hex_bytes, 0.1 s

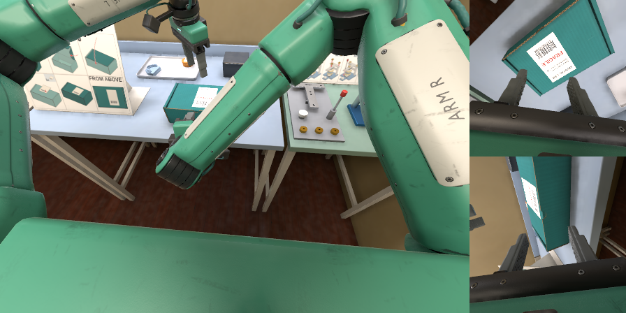R -128 377 374, -8 37 93, 3 93 -37, 59. L -113 268 514, 1 99 12, -62 -9 78, 60. Base. Camera 478, 0 82 57, 100 0 0

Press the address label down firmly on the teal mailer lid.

done
